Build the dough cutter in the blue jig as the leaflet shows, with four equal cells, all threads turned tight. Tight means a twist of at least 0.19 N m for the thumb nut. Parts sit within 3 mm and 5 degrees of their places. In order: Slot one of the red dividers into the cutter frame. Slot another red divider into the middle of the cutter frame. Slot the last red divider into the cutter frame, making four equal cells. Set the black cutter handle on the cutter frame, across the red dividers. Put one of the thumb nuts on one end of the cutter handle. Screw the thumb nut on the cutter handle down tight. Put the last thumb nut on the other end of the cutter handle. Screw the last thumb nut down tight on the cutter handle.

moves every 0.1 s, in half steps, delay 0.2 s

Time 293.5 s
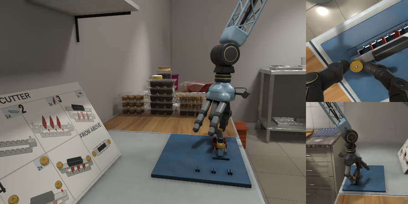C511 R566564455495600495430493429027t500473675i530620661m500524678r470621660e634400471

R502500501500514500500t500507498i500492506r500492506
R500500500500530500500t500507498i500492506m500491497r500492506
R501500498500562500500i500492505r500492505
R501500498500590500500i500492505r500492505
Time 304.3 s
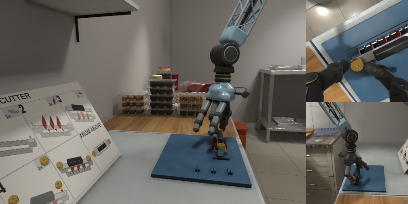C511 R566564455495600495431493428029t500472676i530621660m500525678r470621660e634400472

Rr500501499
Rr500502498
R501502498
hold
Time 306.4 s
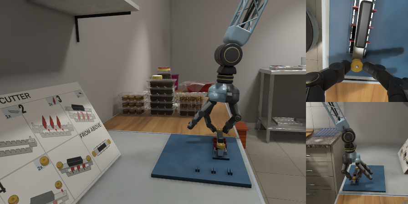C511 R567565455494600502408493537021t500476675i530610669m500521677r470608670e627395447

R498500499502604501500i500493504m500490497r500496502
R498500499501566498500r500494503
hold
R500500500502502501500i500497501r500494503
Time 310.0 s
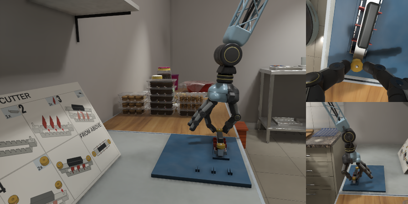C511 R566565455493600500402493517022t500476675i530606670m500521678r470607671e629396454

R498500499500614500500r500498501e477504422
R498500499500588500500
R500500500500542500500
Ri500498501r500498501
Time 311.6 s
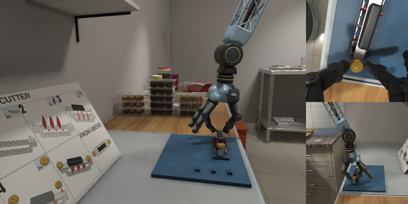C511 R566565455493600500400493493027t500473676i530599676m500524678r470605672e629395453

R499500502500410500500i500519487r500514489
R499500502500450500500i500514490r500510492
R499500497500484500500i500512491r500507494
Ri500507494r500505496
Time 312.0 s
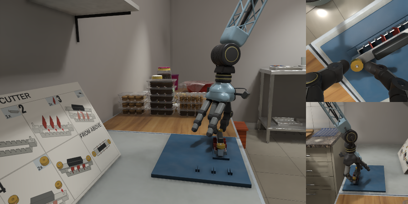C511 R566565455495600495430493429029t500473676i530617663m500525678r470619661e634400472

hold
R502500501t500502500i500502498m500497500
R502500501498502499500t500499500m500499499
Rt500503499i500502498m500494498r500499501
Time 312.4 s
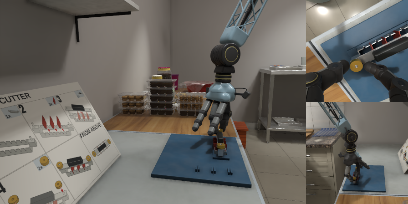C511 R566565455495600495430493428029t500473676i530622660m500525678r470625657e634400472

R500500500500506500500t500501500i500503497m500498500r500500499
R500500500500510500500t500500501m500500501
R500500500500514500500t500502500i500502498m500497499r500499500
R500500500500528500500t500506498i500499501m500490497r500498502
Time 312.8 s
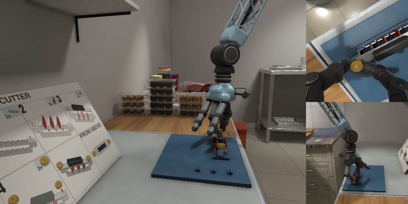C511 R566565455495600495428493431025t500474675i530621660m500522678r470623659e634400472

R501500498500562500500t500508498i500495504m500488496r500495504
R501500498500590500500i500493506r500494505
R500498500500604500500i500492506r500493505
R500498500500608500500i500493505r500493505
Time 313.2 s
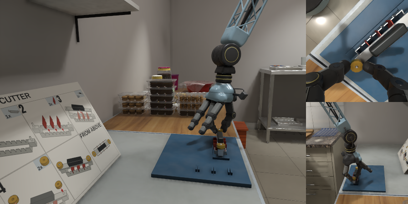C511 R566565455494600497406493467022t500476675i530616664m500521677r470615665e631397462

R500500500502610501500r500494504
R500500500502612501500i500499501r500494503
R499498497500614500500
R498500499500614500500r500495503e480504425
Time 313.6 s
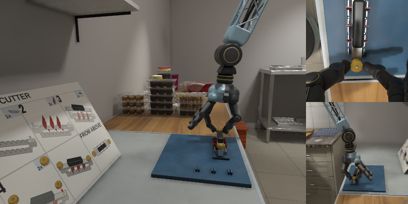C511 R567565455494600503412493547022t500476675i530607671m500521677r470607671e627395445

R498500499502588501500r500493504
R500498500502542501500
hold
R500500500
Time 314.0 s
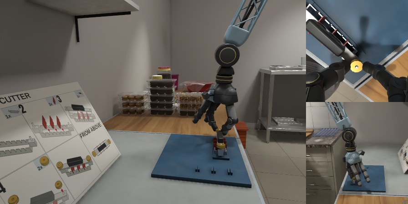C511 R566565455497600506456493589022t500476676i530608670m500521677r470600674e624395433

hold
R500500500500492500500t500503499m500495499
R500500500500480500500t500499500m500499500
R500500500500454500500m500501500
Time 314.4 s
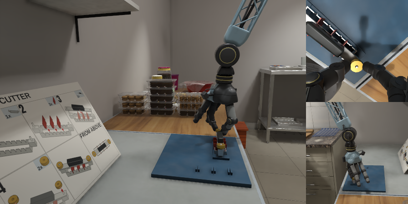C511 R566565455497600506454493588022t500476676i530608670m500521677r470599675e624396433

R500500500501418498500t500499500
R502500501501396498500t500499500m500501500
R502500501500390500500t500498500
R502498501500390500500m500501500
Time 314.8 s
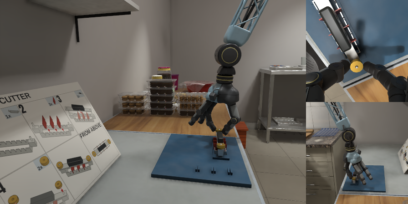C511 R566565455494600504415493552025t500474676i530608670m500523678r470598675e626395442

R502500501498392499500
R500500500498392499500
R499500502500394500500i500507495m500501500r500512493e523520592
R499500502500398500500i500509493m500501500r500514491
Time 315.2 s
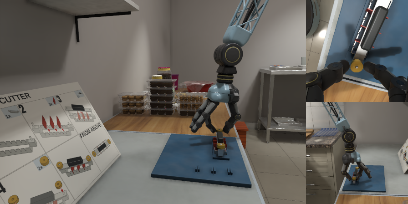C511 R566565455493600499402493483027t500472676i530608670m500523678r470598675e630396455

R499500502498428499500i500511491m500502500r500515490
R499500502498470499500r500514490
R501500498500494500500i500508494r500512491
hold
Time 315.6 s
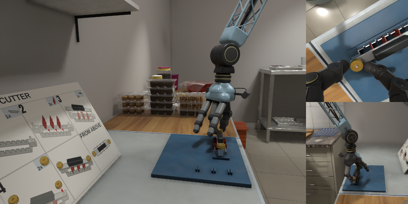C511 R566565455495600495431493428029t500472676i530619662m500525678r470616664e634401473

Ri500504497r500505496
R500500500500502500500t500504500i500502498m500496500
R500500500500502500500t500502499i500500499m500497499r500501499
R500500500500504500500t500501500i500500499m500500501
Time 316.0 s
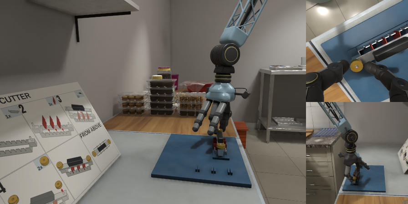C511 R566565455495600495430493429028t500473676i530624657m500525678r470624657e634400472

R500500500500506500500i500501499m500498500
R501500498500512500500t500502499i500501500m500497499
R501498498500518500500t500505498i500498502m500492497r500495504
R501500498500544500500t500508498i500493506m500489496r500493506
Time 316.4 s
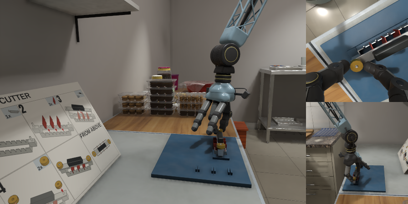C511 R566565455495600495427493432025t500474676i530625656m500522678r470624657e634400471

R500500500500578500500i500493506r500492506
R500498500500600500500i500492506r500492506
R500498500499606502500i500492506r500492506
R500500500499608502500i500492506r500492505
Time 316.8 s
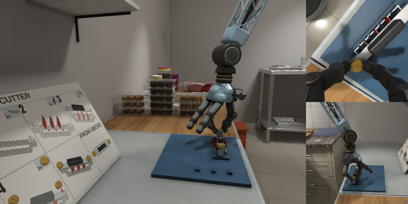C511 R566565455494600498403493477022t500476675i530618663m500521677r470615664e631397460

R500500500500612500500i500492505m500490497r500492505
R498500499500614500500i500492505r500492505
R498500499502612501500i500492505r500492505
R500500500502604501500t500507498i500492505r500492505
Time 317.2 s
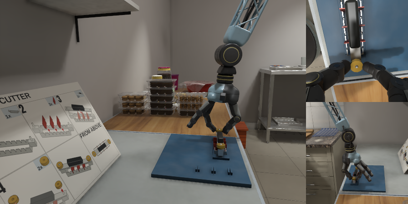C511 R566565455494600503418494557021t500476675i530607670m500520677r470606671e626395443

R500500500501566498500i500492504m500491497r500494503
R500500500501524498500
hold
Ri500497501r500498501
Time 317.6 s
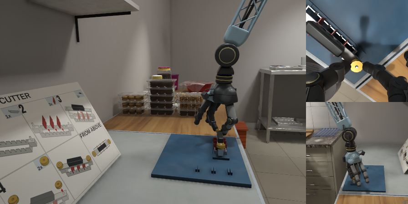C511 R567565455497600506456494590021t500476675i530598675m500520677r470597675e623396432

R500500500500496500500t500505499i500498501m500493498
R500500500500486500500t500502499i500501500m500497499r500499500
R500500500500470500500t500499500m500501500r500501499
R500500500500436500500e514496548
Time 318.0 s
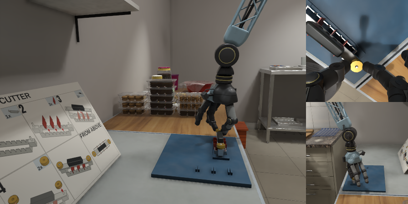C511 R566565455497600506454493588022t500476675i530596676m500521677r470596676e623396432

R502500501500404500500t500499500
R502500501500390500500t500499500m500500499
R500498500500390500500t500499500m500501500
R500500500500392500500t500499500m500501500
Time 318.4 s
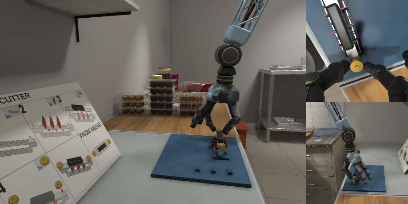C511 R566565455494600503410493543025t500474676i530598675m500522677r470597675e627395445

R501500503500392500500
R501500503498392499500e525520593
R500500500499396497500
R499500502500410500500i500501499r500502499
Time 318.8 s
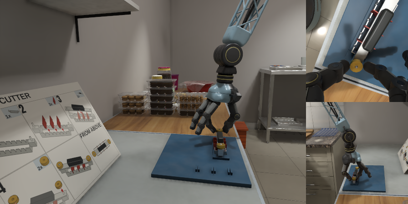C511 R566565455493600498407493464027t500473676i530598675m500523677r470597675e631397462

R500500500500448500500i500512493m500501500r500512494e514516548
Ri500515491r500513493
R500500500i500514491m500501500r500514492
Ri500512491m500501500r500513491
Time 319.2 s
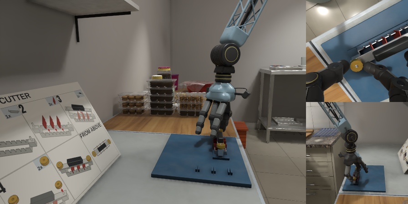C511 R566565455495600495431493428027t500473676i530607670m500524677r470606671e634400472

Rt500502500i500514489m500499500r500514489
Rt500501500m500500501
R500500500500502500500t500503499i500504497m500496499r500504497
R500500500500506500500t500506498i500495505m500491497r500495504
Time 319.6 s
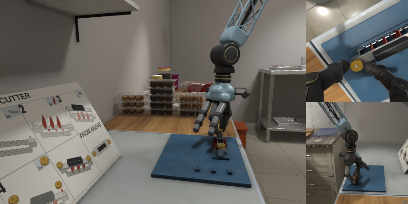C511 R566565455495600495430493429027t500474676i530621660m500524677r470621661e634400472

R500500500500508500500t500507498i500492506m500489497r500493506
R501500498500514500500t500507498i500492506r500492506
R501500498500528500500i500492506r500492506
R501500498499562502500t500507498i500492505m500491497r500492506
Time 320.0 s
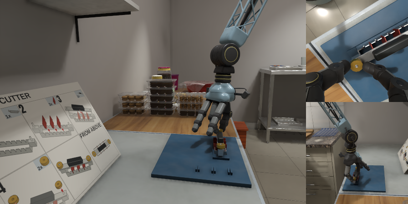C511 R566565455495600496427493432022t500475675i530617663m500521677r470618663e634400472

R501500498499592502500i500492505r500492505
R501498498500604500500i500492505r500492505
R498500499500608500500i500492505m500490497
R498500499500610500500i500492505r500494503
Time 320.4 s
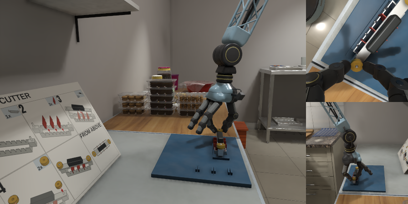C511 R566565455493600498403493477022t500476675i530608669m500521677r470608670e632397463

R499500497500612500500i500492504r500495503
R499500497500614500500
R498500499502614501500i500496502r500496502
R498500499502588501500i500497501r500498501
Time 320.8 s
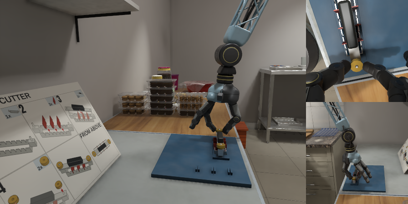C511 R567565455494600503417494556022t500476675i530598675m500521677r470601674e627395446

R498500499500544500500
R500500500500512500500r500499500
hold
hold
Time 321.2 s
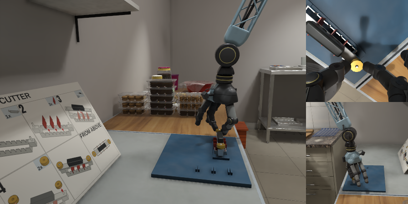C511 R567565455497600506456493589022t500476675i530594676m500521677r470598675e624396433

R500500500500486500500t500503499m500495498
R500500500500470500500t500499500m500499500r500501500
R500500500501438498500m500501500
R500500500501408498500t500499500e516496566
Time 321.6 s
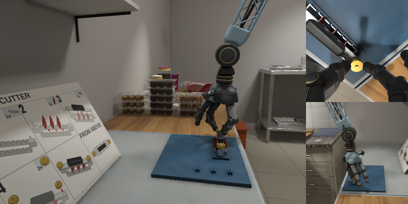C511 R567565455496600506446493584023t500475675i530594676m500522678r470598675e624395434

R501500503500396500500t500499500m500501500
R501500503500394500500t500499500
R500500500500392500500t500499500
R500500500498394499500
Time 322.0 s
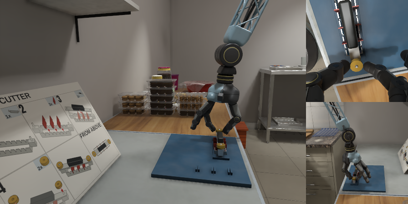C511 R566565455493600503404493527026t500474675i530594676m500523678r470599675e628395449

R501500503498396499500
R499500502500402500500i500504498m500501500r500503498
R500500500500436500500i500513493m500502500r500512493
Ri500515492r500515491
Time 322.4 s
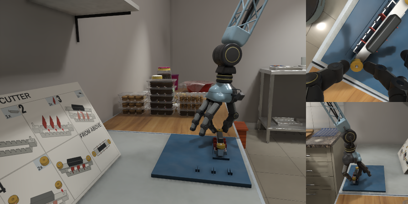C511 R566565455494600497409493459026t500473675i530595676m500523678r470599675e631397462

Ri500514492r500515490
R500500500i500513492r500512491
Ri500516488m500499500r500512490
Rt500504500m500496500
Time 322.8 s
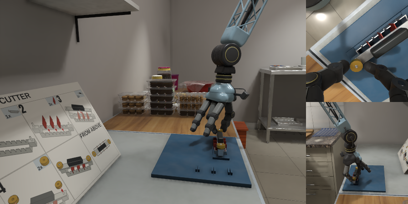C511 R566565455494600496418493443028t500473675i530611667m500525678r470615665e633399468

R500500500500502500500t500501500i500506495m500497499r500504497
R500500500500504500500t500499500i500502498m500500501r500502498
R500500500500506500500t500499500m500500501
R500500500500512500500t500503500i500499501m500495499r500499501
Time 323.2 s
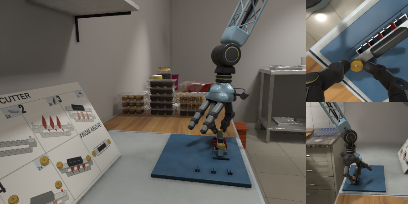C511 R566565455494600496418493444025t500474675i530624657m500522678r470625657e633399468

R500500500500522500500t500506499i500494505m500490497r500498502
R501500498500548500500t500508498i500493506m500488496r500494504
R501498498500578500500i500492506r500491507
R501498498500592500500t500507498i500492506m500488496r500492506
